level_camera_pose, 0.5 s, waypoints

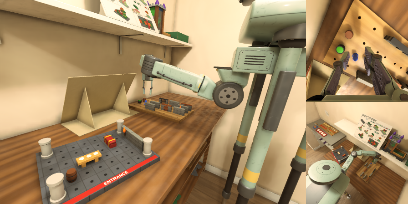R -30 243 1084, 1 100 0, 100 -1 -5, 37. Base. Camera 355, 2 28 96, 100 -6 0
R492561521501600500600499495037 B500500500

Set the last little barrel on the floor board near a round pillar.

R487563532500600500600500490037
